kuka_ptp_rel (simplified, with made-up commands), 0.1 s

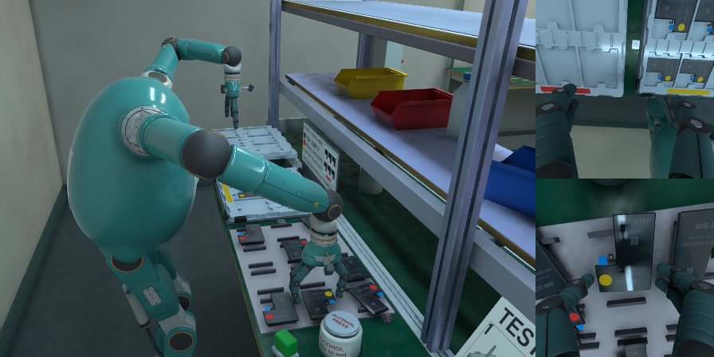R joints 75 97 -92 97 100 -60 -162, 379 -516 20, -2 -1 -100, -100 8 2, 87, tips 0 -52 146, 12 52 146, -12 51 146. L joints 81 100 -56 132 -71 90 -36, 315 318 211, 0 1 -100, 0 -100 -1, 126, tips 0 75 145, 12 -74 147, -12 -74 147. Torso joints 476. Base. Camera 48 -1344 709, 22 89 -40, 97 -23 1

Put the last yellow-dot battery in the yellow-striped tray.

R: GRIP(80.8)
R: SET_thumb({thumb_x 0.0, thumb_y 4.1, thumb_z 0.5})
R: SET_index({index_x 0.0, index_y -6.0, index_z -0.2})
R: SET_middle({middle_x 0.0, middle_y -6.4, middle_z 0.0})
